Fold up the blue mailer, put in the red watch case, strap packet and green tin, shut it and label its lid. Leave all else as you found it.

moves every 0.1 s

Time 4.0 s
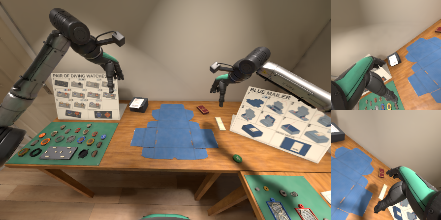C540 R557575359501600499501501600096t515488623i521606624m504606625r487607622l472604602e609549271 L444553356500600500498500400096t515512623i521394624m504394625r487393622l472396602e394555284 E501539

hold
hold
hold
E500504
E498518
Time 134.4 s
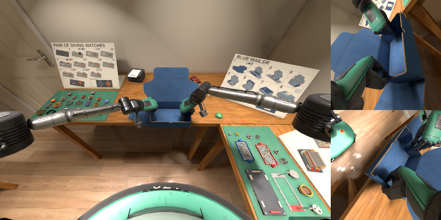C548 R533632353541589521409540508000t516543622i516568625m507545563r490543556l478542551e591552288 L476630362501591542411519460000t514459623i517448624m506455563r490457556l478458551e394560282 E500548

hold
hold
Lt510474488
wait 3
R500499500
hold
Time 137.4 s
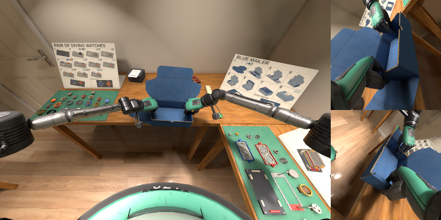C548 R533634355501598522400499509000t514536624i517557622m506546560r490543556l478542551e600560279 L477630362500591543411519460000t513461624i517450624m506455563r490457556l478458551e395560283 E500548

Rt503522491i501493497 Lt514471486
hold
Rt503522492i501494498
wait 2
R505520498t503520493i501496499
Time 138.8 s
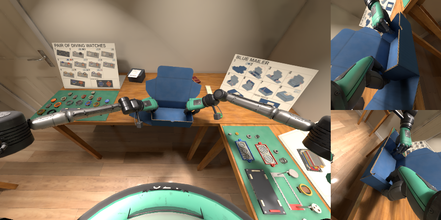C548 R533634355496598521401493510003t514535625i517559623m506546560r490543556l478542551e600561279 L477629362500590543411519460000t514461624i517449624m506455563r490457556l478458551e395560283 E500548

hold
Ri500498500
hold
hold
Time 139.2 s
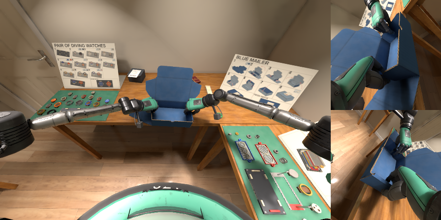C548 R533634355496598521401493510003t513535625i516560623m506546560r490543556l478542551e600561279 L477629362500590543410519460000t514461624i517449624m506455563r490457556l478458551e395560283 E500548

Rt503518494i501496498
R505521498497499499500t503519493i501494498
R505521498497499497500i501494498
R504522498498499495500 Li505522488
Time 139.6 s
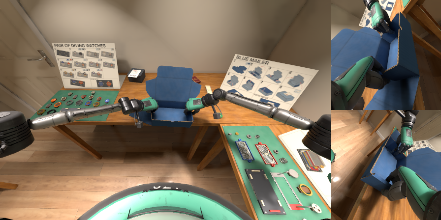C548 R533634355499598521401497510002t513535624i517559623m506546560r490543556l478542551e599561279 L477630362500590543410519460000t514461624i517449624m506455563r490457556l478458551e395560283 E500548

R504521498498500494500
R503521497497500494500
R503521497497499495500t503518494
hold
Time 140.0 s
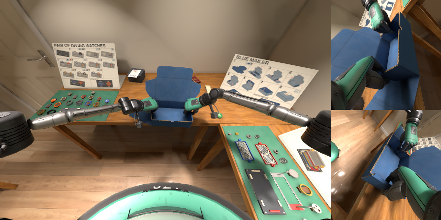C548 R533634355507598521401506509000t514537624i517557622m506545559r490543556l478542551e598559281 L476630362500591542410519460000t514461624i517449624m506455563r490457556l478458551e395560283 E500548

hold
Lt516469484i505521489
hold
R504520497498500500500
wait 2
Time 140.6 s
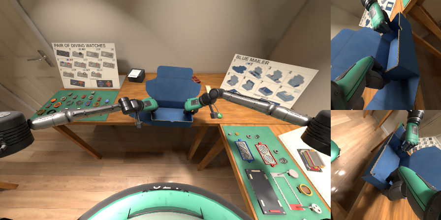C548 R533634355508597521401506510000t514537624i517557622m506545559r490543556l478542551e598559281 L476630362500591543410519460000t514461624i517449624m506455563r490457556l478458551e395560283 E500548

hold
R504520497497500502500t503515495i500499500
R504521497497500503500t503514495
R504521497498499505500t503513496i500501500
R505522497498499505500t503513496i500501500
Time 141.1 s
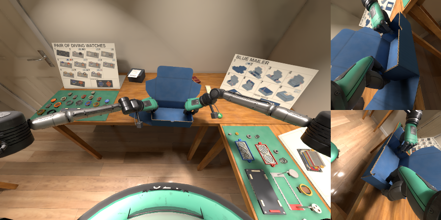C548 R533634355506598520401504510001t514536624i517558623m506545559r490543556l478542551e598559281 L476630362500590543410519460000t514460624i517449624m506455563r490457556l478458551e395560283 E500548

R505522497498500505500t503513496
R505522497498500505500t503513496
R506522497498500506500i500500501
R506522497497499506500t503513496
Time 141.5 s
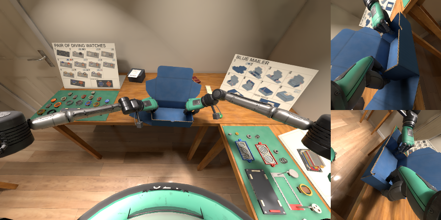C548 R533634355499598521401497510004t513534624i516561623m506546559r490543556l478542551e599561279 L477629362500590543410519460000t514460624i517449624m506455563r490457556l478458551e395560283 E500548

R506522498497499505500i500499500
hold
hold
R506523498498500501500
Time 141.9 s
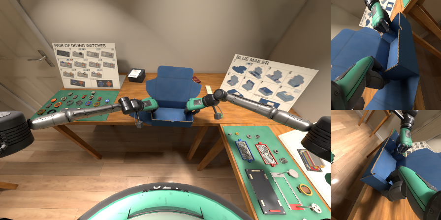C548 R533634355495598521401493509005t513534624i516562624m506546560r490543556l478542551e599562279 L477629362500590543410519460000t514460624i517449624m506455563r490457556l478458551e395560283 E500548

hold
Lt516469483i504520489
R506522498t502510498i500499500m500500502
R506518498t501503499m500500501
R506513497t500499500i500501500
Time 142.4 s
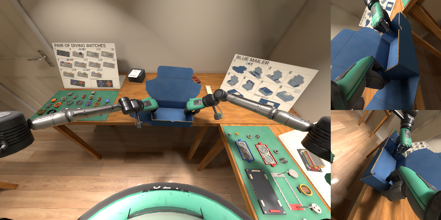C548 R533634355495598521401493509006t513533625i516562624m506546560r490543556l478542551e600562279 L477630362500590543410519460000t514460624i518449624m506455563r490457556l478458551e395560283 E500548

R506507498 Li504522489
R506503498
R505503498
R503503498t501500500i500499500m500499501r500499501l500500501
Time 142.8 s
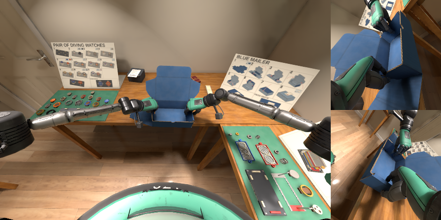C549 R533633353495598519401493509009t513531625i516564624m506547560r490543556l478542551e600561277 L476630361500591542410519460000t514460624i517448624m506455563r490457556l478458551e394560282 E500548

Rm500499501
Rm500499502r500500501
Rt501501499m500499502
Ri501498499
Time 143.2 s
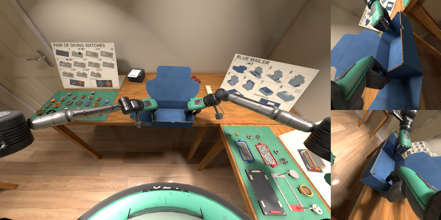C548 R534633353494598519401492509009t514531624i516565624m506546561r490543557l477542552e600562277 L476630362501591542411519460000t514460624i517448624m506455563r490457556l478458551e394560282 E500548

R500504499500500496500t501500499m500498502
R499504499500500490500
R497504499500500485500t502501500i499503501m500498513r500497509l501497508
R496504500499500483500t501505499i499500500m500499512r500497508l502497507
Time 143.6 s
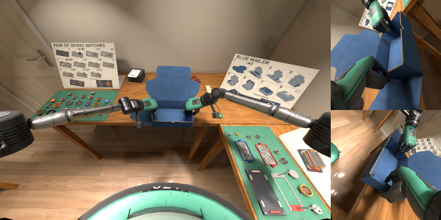C548 R533633354508598520401506509009t515531624i516566624m506543565r490540562l478540556e599559279 L476630362501591542411519460000t514460624i517448624m506455563r490457556l478458551e394560282 E500548

R496504500500500482500t501510498i500494499m500500508r500499503l501499503
R497505500500500482500t501514496i501490497m500501500r500500497l501501498e487489516
R496503501500501483500t501512496i501492498m500500497
R496502501500501483500t501508498i500496500m500500497r500500497l501500498
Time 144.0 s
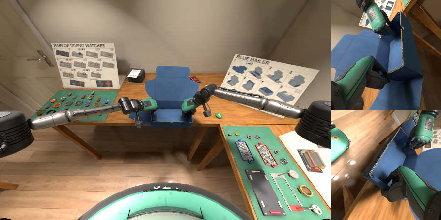C548 R533634354531593519405530510001t515536623i516561623m506544569r490540561l479540556e594555285 L476630362500591542411519460000t515460624i517448624m506455563r490457556l478458551e394560282 E500548

R496501500500500486500t501504499i501499500m500500497r500500497l500500498
R498500500t500501500i500501500m500500497l500500498
Rt500499501i500502501r500501498l500501498
Rm500499500r500502500
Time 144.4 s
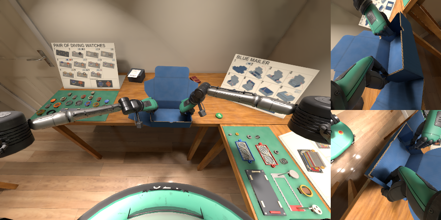C548 R533634354540590520408539509002t515536623i516564624m506544565r490541559l479541553e590554288 L476630362500591542411519460000t515459624i517448624m506455563r490457556l478458551e395560282 E500548

Rt500503499i500496499m500500501l500500501
Rt501508498i501490497r499501500l501500500
Rt501512496i502486495m500501499r499501498l500500499
Rt501514495i502484495m500501498
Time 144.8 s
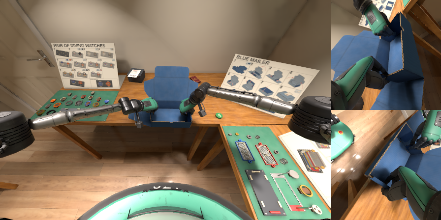C548 R533634354540590520408539509000t515539623i516561624m507545566r490542558l479541553e590554288 L476630362500591542411519460000t515459624i517448624m506455563r490457556l478458551e394560282 E500548

Rt501515494i502484494m500500498r500501498l500501498
R500501500i503483494m500500498
hold
Rr500500499
Rt502518493i504481492
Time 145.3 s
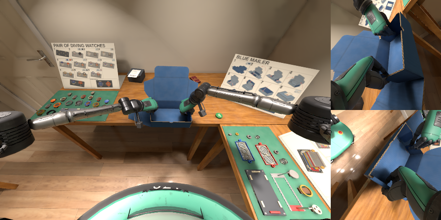C548 R533634354539590520408538509000t515539622i516560624m507545563r490543557l478542551e590554288 L476630362500591542411519460000t516460624i517448624m506455563r490457556l478458551e394560282 E500548

Rt502521491i504478490
R501502499t502523490i503475489
hold
hold
Ri501476488
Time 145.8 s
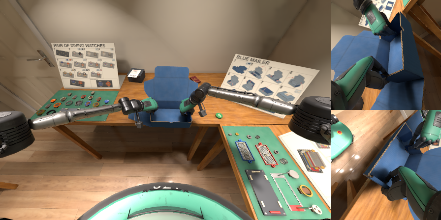C548 R533634354539590520408537510000t517540623i520560624m507545563r490543556l478542551e591554288 L476631362500591542411519460000t516460624i517448624m506455563r490457556l478458551e395560282 E500548

R501503499500500498500
hold
hold
hold
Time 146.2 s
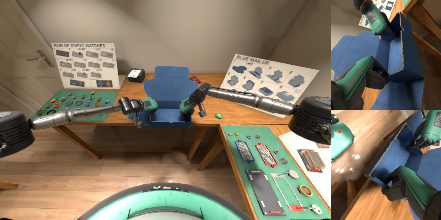C548 R533634354539590520408538509000t515540623i516560623m507545563r490543556l478542551e591554288 L476630362500591542411519460000t516460624i517448624m506455563r490457556l478458551e395560282 E500548

R501503500500500502500
R502506500500500506500
R503508500500500510500
R504510500500501512500
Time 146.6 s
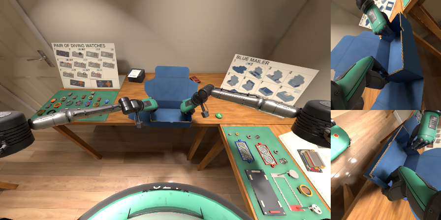C548 R532635355529593521404528509000t514538623i516557623m506546561r490543556l478542551e593556286 L477630362501591542411519460000t515459624i517448624m506455563r490457556l478458551e395560282 E500548

R505511500500501513500t504525489i504479491
R506512500500500513500t504527488i503481492
R507513500499500514500t504528487i503483492
R509514500499500514500
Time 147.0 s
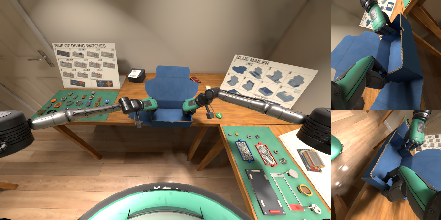C548 R532635355513597522401511510000t514533624i524551622m507547562r490543556l478542551e597558283 L477629362501591542411520460000t515459624i517448624m506455563r490457556l478458551e395560283 E500548

R509515500499500512500i496487493
Ri496489494
hold
Ri498489493
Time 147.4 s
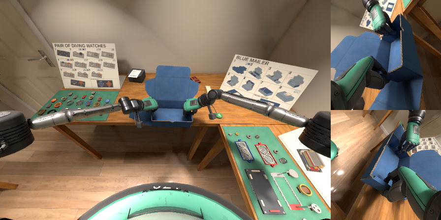C548 R532635355508597522401506510001t514532624i521550621m506548563r490543556l478542551e598560281 L477629362501590543411520460000t515459624i517448625m506455563r490457556l478458551e395560283 E500548

Ri499488493
R509516501498500504500t505531487i500490494
R509517501498500506500t504528489i499492496
R509518501498500508500t504527490i499494497
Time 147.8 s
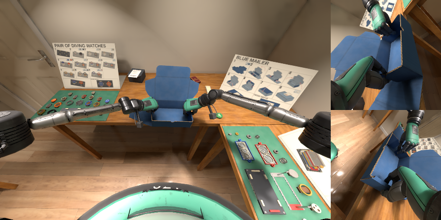C548 R532635355506597522401504510002t514532624i518550620m506548563r490543556l478542551e598560281 L477629362501590543411520460000t515459624i517448625m506455563r490457556l478458551e395560283 E500548

R510519501497499510500t504526491i499495498
R510520501497499510500t504525491i501496498
Ri500496498
R510521501498500505500i500496498
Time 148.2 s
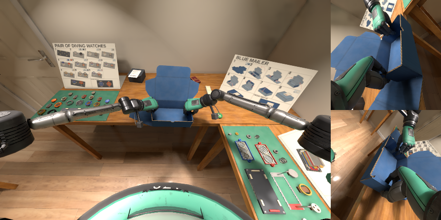C548 R532635356499598521400497509004t513530625i518550621m506548563r490543556l478542551e598562280 L477629362501590543411520460000t515459624i517448625m506455563r490457556l478458551e395560284 E500548

Rt504525491i500497498
hold
Rt504525492
Rt504524492i500498499
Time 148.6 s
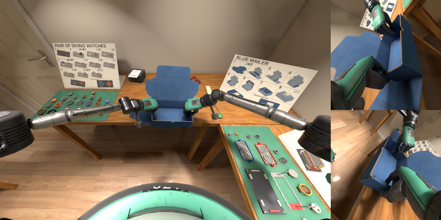C548 R532635356498598521400496509005t513530625i518551621m506548563r490543556l478542551e599562280 L477629362501590543411520460000t515459624i517448625m506455563r490457556l478458551e395560283 E500548

Rt504522493i500499500
R510521501498501504500t504521494i500500501
R510521501497501505500t503520494i500500501
Rt503520495i500501500
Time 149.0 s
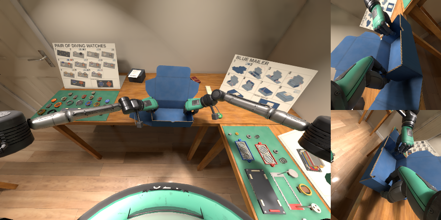C548 R532634356497598521401495510006t513529625i517553622m506548563r490543556l478542551e599562280 L477629362501590543411520460000t515459624i517448625m506455563r490457556l478458551e395560283 E500548

R510521501498500505500t503519495
hold
R511521501498500504500
R511521501497500504500i500499500
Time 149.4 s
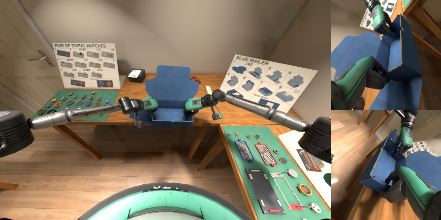C548 R532634356495598521401493510008t513529625i517555622m506548563r490543556l478542551e599563279 L477629362501590543411520460000t515459624i517448625m506455563r490457556l478458551e395560283 E500548

hold
hold
Rt504521494i500497499
R509522501498500501500t504523493i501495498
R509521501498500498500
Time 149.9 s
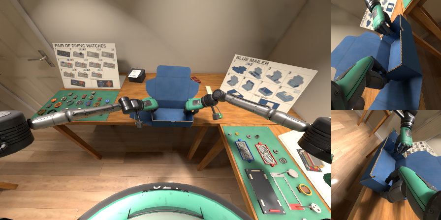C548 R532634356496598521401493510008t513529625i517555622m506548563r490543556l478542551e599563280 L477629362501590543411520460000t515459624i517448625m506455563r490457556l478458551e395560283 E500548

R508521500498500496500
R508521500497500496500i500496499
R507521500497500496500
R507520500498500497500
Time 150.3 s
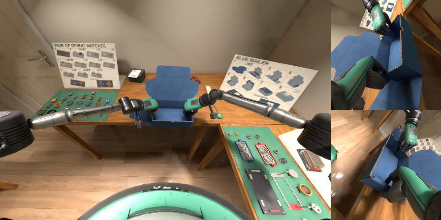C548 R532635356505598521401503510005t513530625i517553621m506547562r490543556l478542551e598561281 L477629362501590543411520460000t515459624i517448625m506455563r490457556l478458551e395560283 E500548

R507520500498500499500
hold
hold
Rt503520494i500499500
R508519499498500504500t503518495i500501500
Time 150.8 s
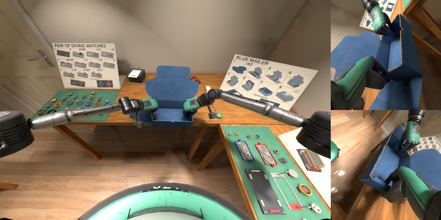C548 R532635356508598521401506510004t513530624i517552621m506547561r490543556l478542551e597560282 L477629362501591542411520460000t515459624i517448625m506455563r490457556l478458551e395560283 E500548

R508520499498500505500t503517496i500502501
R509521499498500507500t503517496i500503501
R509522499498500507500t503516496
R510522499498499507500
